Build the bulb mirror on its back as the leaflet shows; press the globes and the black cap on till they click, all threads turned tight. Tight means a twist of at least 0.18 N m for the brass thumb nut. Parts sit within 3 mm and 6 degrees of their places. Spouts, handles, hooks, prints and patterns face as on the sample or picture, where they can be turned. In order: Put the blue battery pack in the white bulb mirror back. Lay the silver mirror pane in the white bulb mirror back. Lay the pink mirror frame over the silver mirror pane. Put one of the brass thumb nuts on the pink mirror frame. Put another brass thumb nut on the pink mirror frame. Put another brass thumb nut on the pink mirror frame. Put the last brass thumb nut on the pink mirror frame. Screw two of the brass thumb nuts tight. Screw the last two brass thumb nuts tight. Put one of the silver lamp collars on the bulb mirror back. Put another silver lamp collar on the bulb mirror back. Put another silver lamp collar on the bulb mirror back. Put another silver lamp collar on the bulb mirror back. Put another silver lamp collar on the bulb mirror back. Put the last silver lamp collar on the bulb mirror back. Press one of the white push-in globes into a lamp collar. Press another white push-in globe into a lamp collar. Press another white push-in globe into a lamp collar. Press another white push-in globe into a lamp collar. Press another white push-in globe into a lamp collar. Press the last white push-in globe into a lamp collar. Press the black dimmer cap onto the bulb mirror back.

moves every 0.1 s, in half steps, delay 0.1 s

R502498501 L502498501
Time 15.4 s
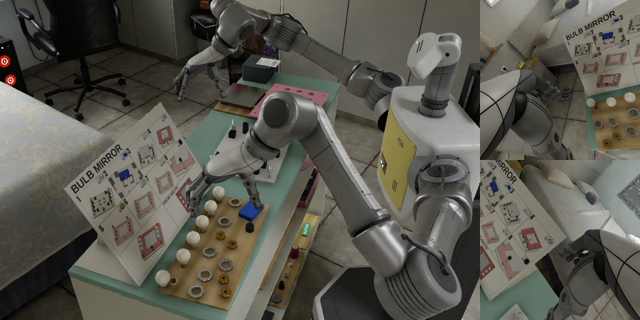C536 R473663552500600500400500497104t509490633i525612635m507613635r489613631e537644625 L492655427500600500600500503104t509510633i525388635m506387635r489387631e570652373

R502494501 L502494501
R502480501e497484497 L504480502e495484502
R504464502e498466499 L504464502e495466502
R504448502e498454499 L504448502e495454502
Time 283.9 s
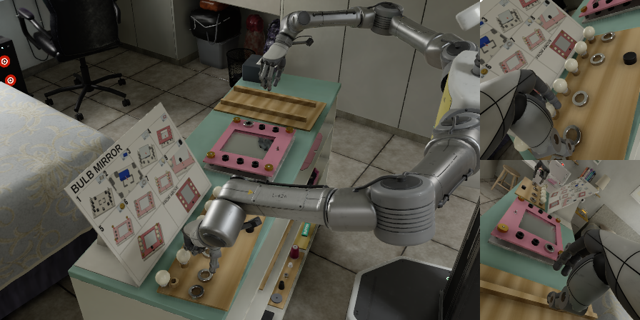C536 R530700642489598487438483423036t514525634i526577636m506576635r489544571e636650674 L478716445500600501555501417036t513486634i516413636m507453580r489457571e569635399

hold
hold
hold
hold
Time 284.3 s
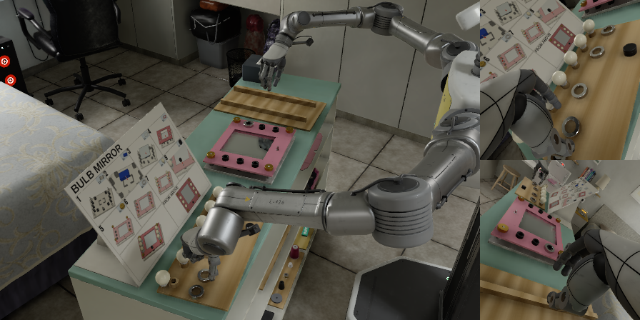C536 R530700642489598487438483423036t514525634i526577636m506576635r489544571e636650674 L478718444500600500556500417036t513486634i516413636m507453580r489457571e568636399

hold
L502496505
hold
hold
L504498502
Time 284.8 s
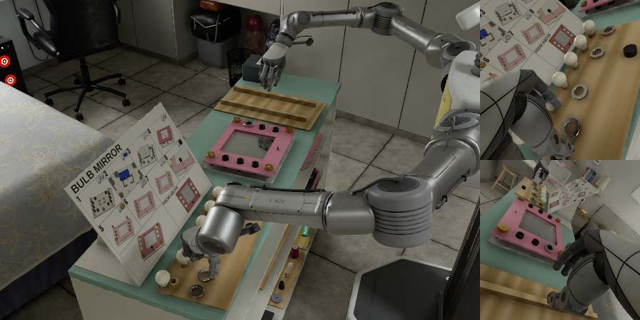C536 R530700642489598487438483423036t514525634i526577636m506576635r489544571e636650674 L478718444500600500556500417036t513486634i516413636m507453580r489457571e568636400

hold
Lt500501500
L502504501501500503500t500498500i500504500
L502514501t500497500i500505500
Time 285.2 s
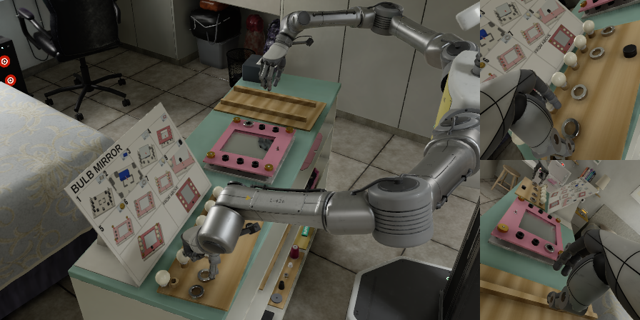C536 R530700642489598487438483423036t514525634i526577636m506576635r489544571e636650674 L478718444500600500556500417036t513486634i516413636m507453580r489457571e568636399

L503524499502500501500i500505500
L503528499502500501500t500497500i500506500
L502524501t500497500i500506500
L502516501i500506500
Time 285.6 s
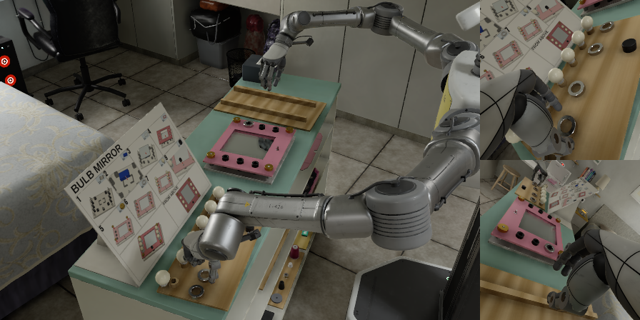C536 R530700642489598487438483423036t514525634i526577636m506576635r489544571e636650674 L478723444500600501555501417031t513483634i516419636m507453580r489457571e568638400

L503508499t501496500i500506500
L503502499t501496500i500506500
Lt501495500i500506500
Lt501495500i500507500
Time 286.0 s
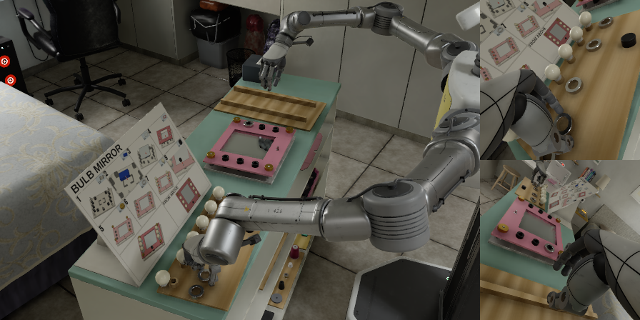C536 R530699642489598487438483423036t514525634i526577636m506576635r489544571e636650674 L478725444499600501556501417024t514480634i516426636m507453580r489457571e567639400

Lt501494500i500507500
Lt500496499i500505498
Lt501494499i501506498m500500498r500500498
Lt500494499m500500496r500500497
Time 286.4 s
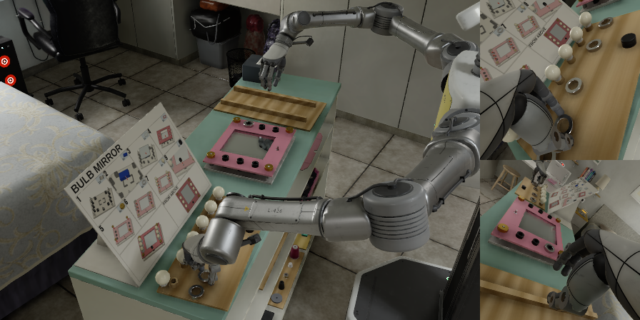C536 R530700642489598487438483423036t514525634i526577636m506576635r489544571e636650674 L478725444499600501555502417021t514479635i516430636m507453580r489457571e567639400

Lt500494499i501505499r500500497
L504490506t500494499m500500497r500500497
L505472513t500494499m500500497r500499497
L512458536500502500500
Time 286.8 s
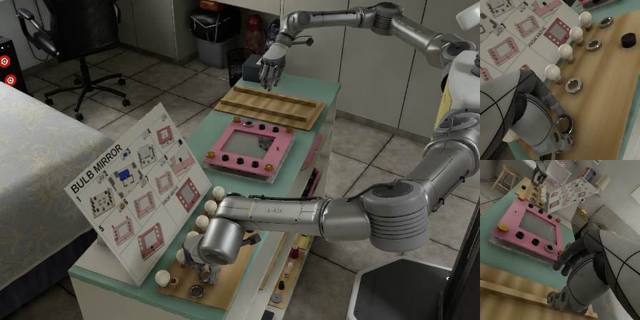C536 R530700642489598487438483423036t514525634i526577636m506576635r489544571e636650674 L478725445499600501555501417021t514478634i517430636m507453576r489457568e567639400

L521456566500504500500
L526464593500504500500e490482513
L528474603500504500500e484486517
L528478607502506501500e478492521
